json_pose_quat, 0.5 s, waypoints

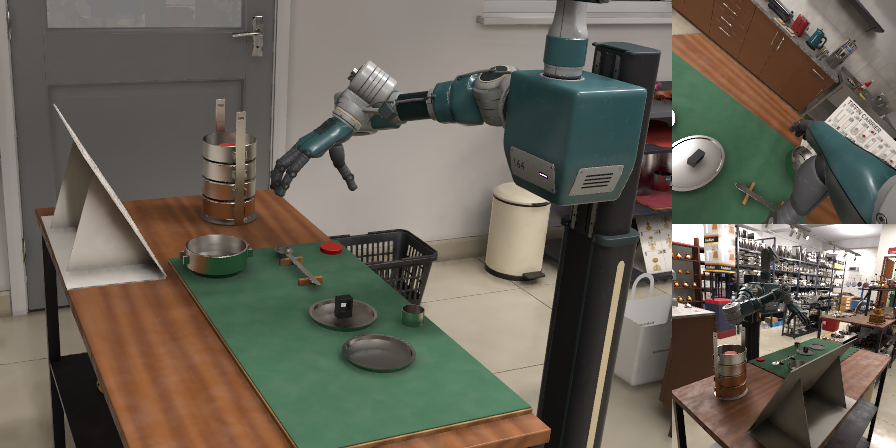R 470 -143 214, 3 0 -100, 100 3 3, 96, tips 15 -27 114, 21 121 115, 4 121 116, -12 122 112, -28 117 92. Base. Camera 1129 1318 737, -41 -85 -34, -91 41 5
{"arm": {"position": [0.470, -0.143, 0.214], "rotation": [0.010, 0.698, 0.716, 0.009], "gripper": 0.096, "thumb": [0.015, -0.027, 0.114], "index": [0.021, 0.121, 0.115], "middle": [0.004, 0.121, 0.116], "ring": [-0.012, 0.122, 0.112], "little": [-0.028, 0.117, 0.092]}, "base": [0.000, 0.000, 0.000]}

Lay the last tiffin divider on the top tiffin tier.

{"arm": {"position": [0.465, 0.047, 0.153], "rotation": [0.009, 0.675, 0.737, 0.011], "middle": [0.003, 0.121, 0.116], "ring": [-0.013, 0.122, 0.112], "little": [-0.029, 0.118, 0.092]}}
